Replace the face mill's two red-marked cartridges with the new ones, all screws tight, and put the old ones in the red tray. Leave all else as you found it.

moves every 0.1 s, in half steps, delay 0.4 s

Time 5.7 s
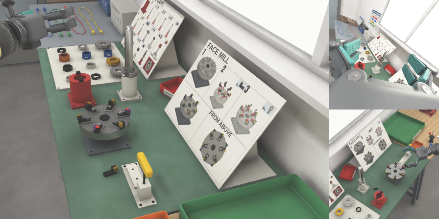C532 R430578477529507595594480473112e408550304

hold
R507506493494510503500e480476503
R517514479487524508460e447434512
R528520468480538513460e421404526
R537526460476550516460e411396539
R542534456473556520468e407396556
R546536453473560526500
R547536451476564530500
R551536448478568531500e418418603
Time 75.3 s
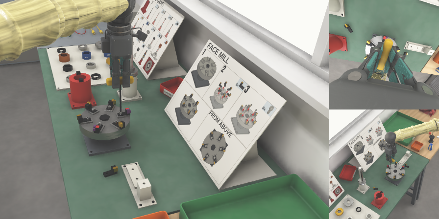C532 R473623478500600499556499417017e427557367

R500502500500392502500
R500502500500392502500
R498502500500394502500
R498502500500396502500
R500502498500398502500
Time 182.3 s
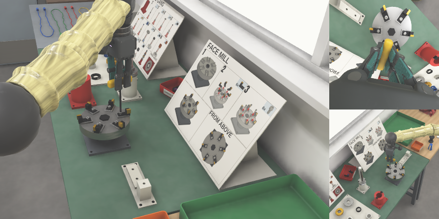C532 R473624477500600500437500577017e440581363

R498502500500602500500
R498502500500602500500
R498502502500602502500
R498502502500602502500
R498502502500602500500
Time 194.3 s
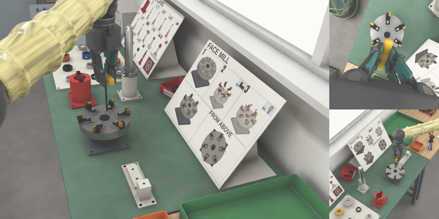C532 R463615465500600499560501580017e434569351

R490506489500396502500
R490506489500400502500
R490508489500406502500e511530490
R493512493500422500500e511530492
R495516495498444500500
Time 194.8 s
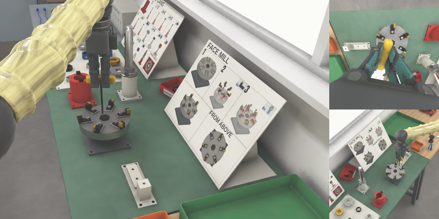C532 R461616462500600499475501597017e437576346

R495512497498468500500
hold
hold
R498508500502500500500
R498516500
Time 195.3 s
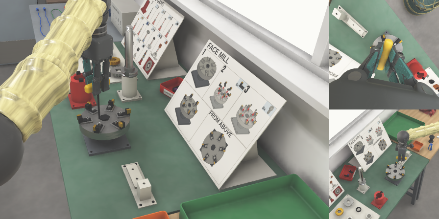C532 R459619460500600499422501563017e439582344

R500516498
R500510500
R498508500
R498510500
hold
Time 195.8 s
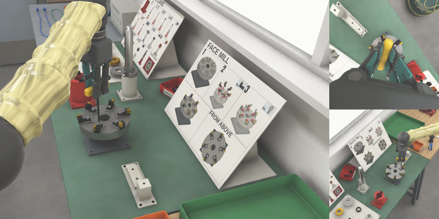C532 R459622460500600500422500563017e440584343

hold
R500504502500544502500
R500504500500586500500
R498504500500600500500
R498504500500602500500e493484497
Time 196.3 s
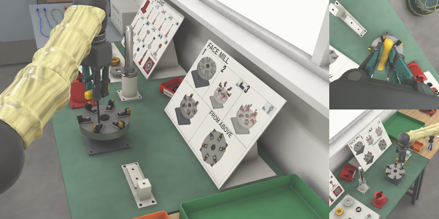C532 R459623460500600500425500566017e440584343

R498504502500602502500
R498504502500602502500
R498504502500602500500
R498502502500602502500
R498502502502600502500
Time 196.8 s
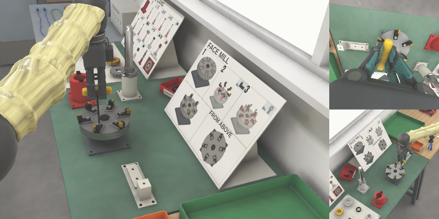C532 R459623460500600500511500599017e438579343

R498504502502602502500
R499504504500602500500e490478503
R499504504500602502500
R500504502502606502500
R500504502502606500500
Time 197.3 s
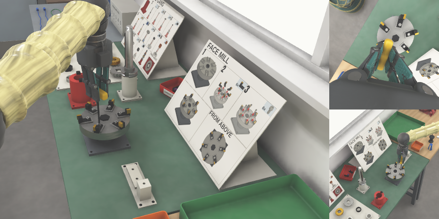C532 R459623460501600500588499547017e434571343

R500502502502606500500
R500502502500606500500
R500502502502606500500
R500502502502606500500e482470505
R500502502500606500500
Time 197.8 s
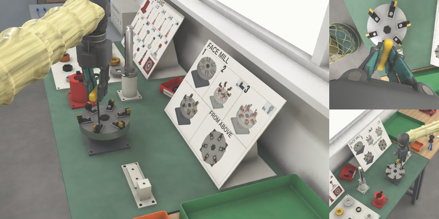C532 R459624460500600500591500459017e430563344

R500502500500604500500
R500502500500606498500
R500504500500606498500
R500504500500606500500
R500502500500606500500
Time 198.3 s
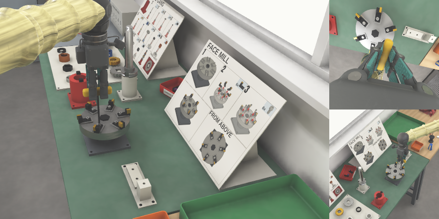C532 R459624460499600500514500401017e425553346

R498504500498608498500e469460521
R498504500498610498500
R498504500498610500500
R500500500500586500500
R498496502498534500500
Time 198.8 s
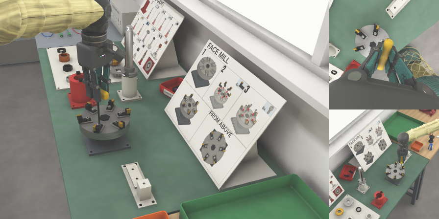C532 R459624460500600501422501437017e417542350

R498490502498490500500
R500488500500468500500
R500492500500444500500
R500496502500416500500
R500500502500396500500
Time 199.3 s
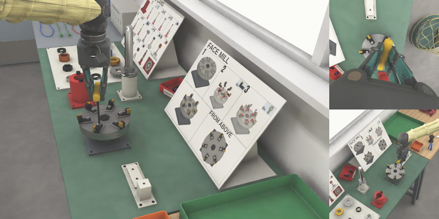C532 R459623460500600500401500486017e411535354

R498502500500390500500
R498500500500390500500
R498500500500392500500
R500500500500394500500
R500500500500396500500
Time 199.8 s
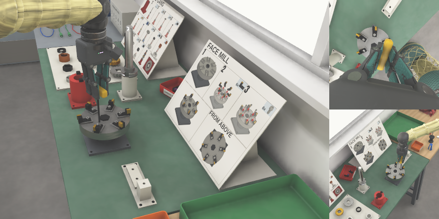C532 R459622460501600500442501419017e418544349

R500500500498396500500
R498500502498394500500
R498502502500394500500
R500502500500396500500
R500500500500394500500e523542493
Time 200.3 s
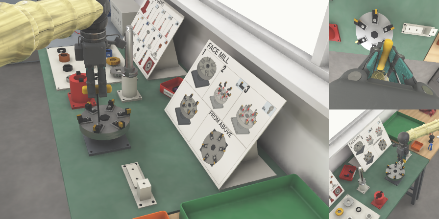C532 R459622460500600500548500413017e426555345

R500500500500394500500
R500502500500396500500
R498500500498396500500
R498498500498394500500
R498500502500396500500
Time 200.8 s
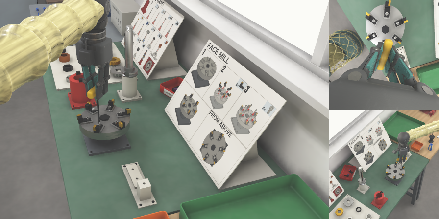C532 R459622460500600501599500485017e432566343

R500500500500398500500
R500500500500400500500
R498500502500400500500
R498500500500400498500e512530502
R500500500500398498500
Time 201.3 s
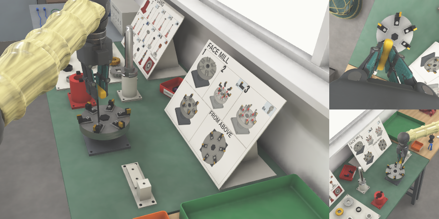C532 R459622460500600500566500575017e435573343

R500500500500398500500
R500500500498400500500
R500500500498406500500
R500500502500442500500
R500502500500482500500
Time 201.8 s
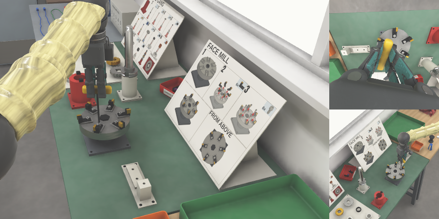C532 R459622460500600501476499597017e438581343

R498500500
hold
hold
hold
R500502500
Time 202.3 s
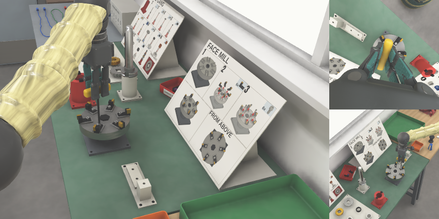C532 R459622460500600500436500577017e439583343

R500504500
R500508500
R500508500
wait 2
R498504500500542500500
R498504500500586500500e495488497
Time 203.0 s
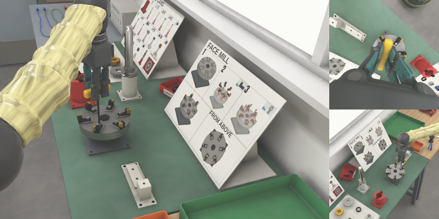C532 R459624460500600500436500577017e440584343

R498504500500602500500
R500504500500604502500
R498504502500604502500
R498504502500602500500
R498504502500602500500e492480501
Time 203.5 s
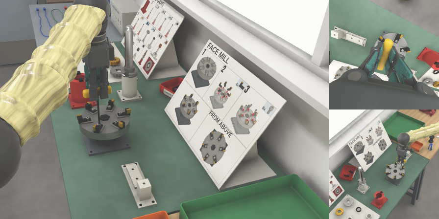C532 R459624460501600501482500598017e439581342

R498504502500604502500
R498504502500604502500
R498504502500602500500
R498504502500602500500
R500504502502604502500
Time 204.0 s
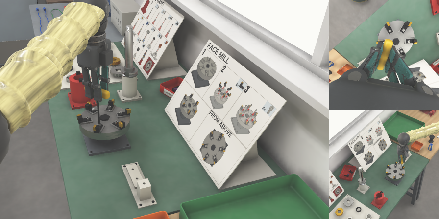C532 R459624460500600500572499569017e436574343

R500504502502604502500
R500504502500604500500e486474504
R500504502500604500500
R500502502500606500500
R500502502502606500500
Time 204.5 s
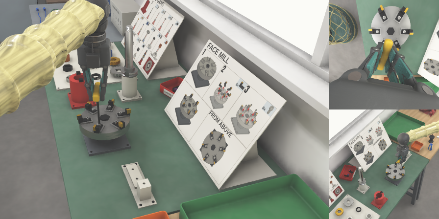C532 R459624460500600501598500479017e432565343

R500502502500606498500
R500502500500608498500
R500504500500608500500e479466507
R500504500500608500500
R500504500500608500500
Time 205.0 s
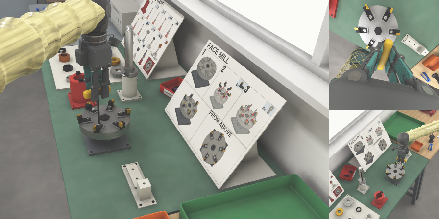C532 R459624460500600500534500406017e427556345

R500504500500606498500
R500504500498606498500
R500504500498606500500
R500504500498608500500
R498500500498586498500e471466520
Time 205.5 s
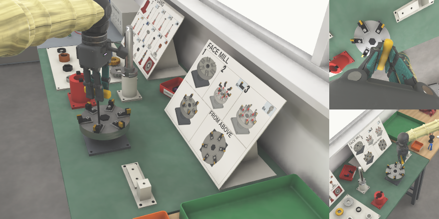C532 R459624460500600501445501417017e420545348

R498496500
R500492500500494500500
R500488500500468500500
R500492502500446500500
R498496502500418500500
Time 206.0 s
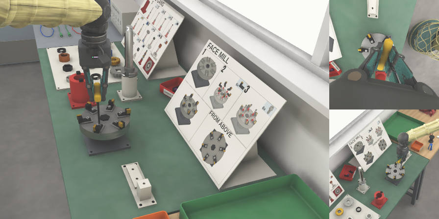C532 R459624460501600500400501490017e412536353

R500500500500398500500
R500500498500392500500
R498500502500390500500
R498500502500392500500
R498500500498394500500
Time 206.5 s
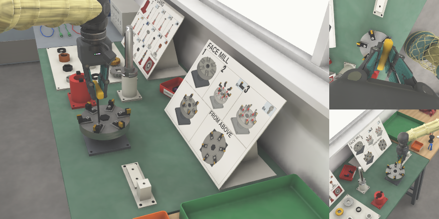C532 R459622460500600501425501434017e418543349

R500500500500396500500
R500500502500396500500
R498502500500394500500
R498500500500394500500
R500500500500396500500
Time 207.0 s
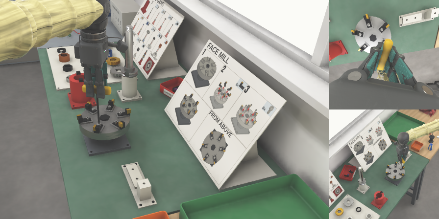C532 R459622460500600501518501402017e426554345

R500500502500394500500e521540495
R498500502500394500500
R500500500500396498500
R498500500500396498500
R498500500498396500500
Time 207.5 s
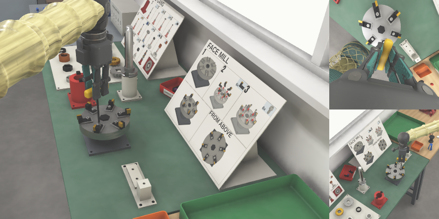C532 R459622460500600501593500463017e431564343

R500502500498396500500
R500500500500398500500
R500500500500398500500e514532500
R500498500500400500500
R500500500498400500500
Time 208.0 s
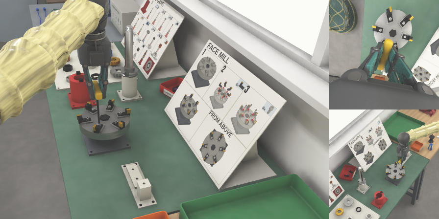C532 R459622460500600500581499559017e435572342

R498500502498400500500
R498500502500400498500
R500500500500400500500
R500500500500404500500e510530503
R500502500500438500500
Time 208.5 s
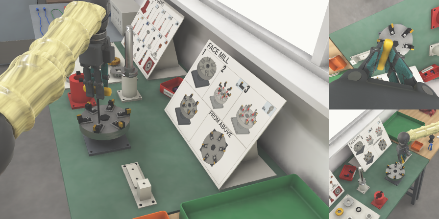C532 R459622460500600500507500600017e438580343

R500506500500478500500
R498506500
R498508502
R500508502
R500504502500500500500
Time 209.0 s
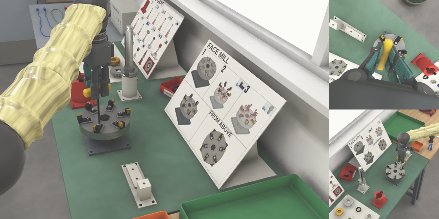C532 R459623460500600501436499577017e440585343

hold
R500504500
R500504500500504500500
R500504500500540500500
R500504500500580500500
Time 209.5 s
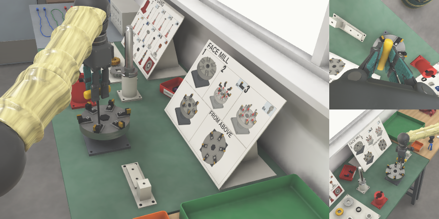C532 R459624460500600500436500577017e440585343

R498504500500598500500
R498504500500602500500
R498504502500604500500
R498504502500604502500e494484501
R498504502500602502500
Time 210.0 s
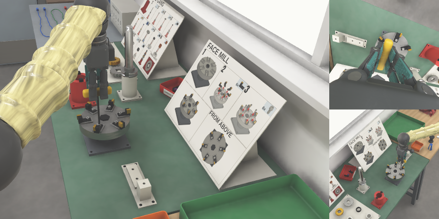C532 R459624460501600501490499600017e439582342

R498504502500602502500
R498504502500604500500
R498504502500604500500
R500504502502602502500
R500504502502602502500
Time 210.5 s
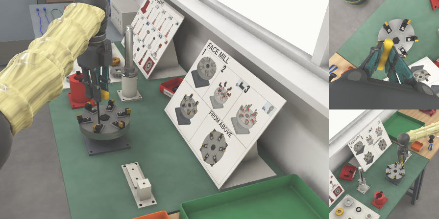C532 R459624460501600500577499563017e436575343

R501504504500602500500e488476504
R501504504500602500500
R500504502502604500500
R500504500502606500500
R500504502502606500500
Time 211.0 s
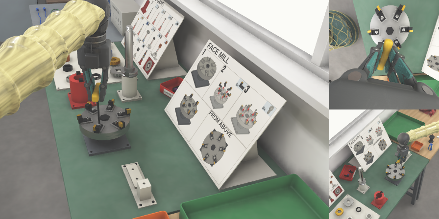C532 R459624460500600500598500480017e433567343

R502504502500608500500
R500504502500608500500e481468509
R500504500500606498500
R500504500500606500500
R500504500500608500500
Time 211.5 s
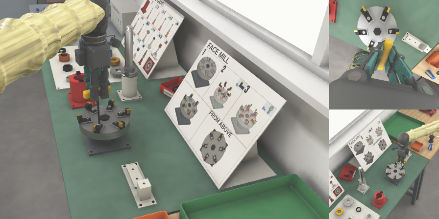C532 R459624460500600500535500407017e428558345

R500504500498608498500
R500504500498606500500
R500504500500606500500e470460518
R498504498500608500500
R498502500498592500500
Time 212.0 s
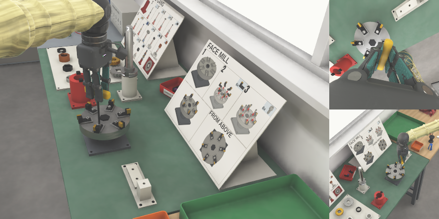C532 R459624460500600501431501428017e421547348

R498496502
R498492502498496500500
R500490502500468500500
R500492500500450500500
R498496502500422500500
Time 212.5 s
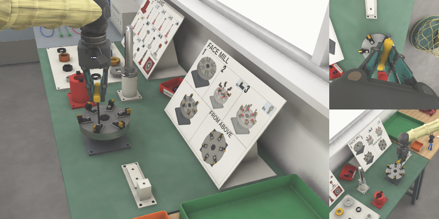C532 R459624460500600500401500490017e413537352

R498498502500398500500
R500500500500390500500
R500500500500390500500e536548481
R498500500500392500500
R498502500500396500500
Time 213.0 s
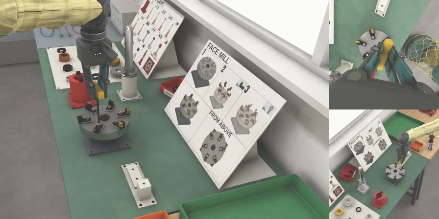C532 R459622460500600500431500428017e418544349

R500500500500394500500
R500500500500394500500
R498500500500396500500
R498500500500396500500
R498500500500394500500
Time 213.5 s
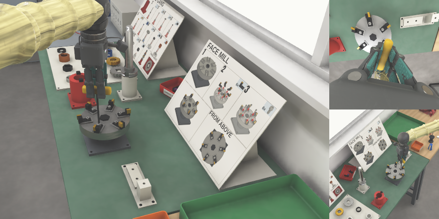C532 R459622460500600501516501401017e426556345

R500500500500394498500e520538497
R500502500500396498500
R500500500498396500500
R500498502498396500500
R500500502500398500500
